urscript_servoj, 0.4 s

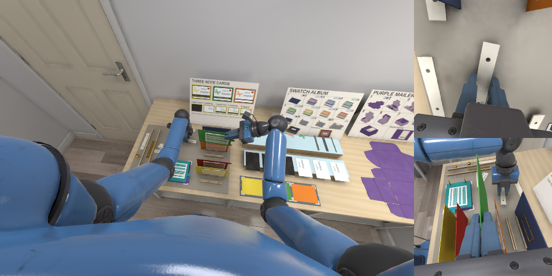R joints -4 16 101 57 -103 110, 511 0 253, -2 82 -57, 100 6 5, 5. L joints 3 26 61 0 -87 -98, 589 245 28, 0 0 -100, -100 8 0, 21. Torso joints 748. Base. Head 11 57. Camera 100 14 860, 53 11 -84, 20 -98 0
servoj([-0.0761, 0.2802, 1.7544, 0.9950, -1.7931, 1.9200]) # right
rq_move(241) # right
servoj([0.0571, 0.4589, 1.0666, -0.0009, -1.5240, -1.7101]) # left
rq_move(199) # left
set_torso([0.748])
set_base([0.000, 0.000, 0.0000])
set_head([0.1994, 0.9991])

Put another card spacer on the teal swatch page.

servoj([-0.0761, 0.2810, 1.7526, 0.9950, -1.7925, 1.9195]) # right
rq_move(254) # right
servoj([0.0877, 0.3596, 1.3548, -0.0002, -1.7179, -1.5328]) # left
rq_move(254) # left
set_base([0.000, 0.000, -0.0002])
set_head([0.1981, 0.9994])
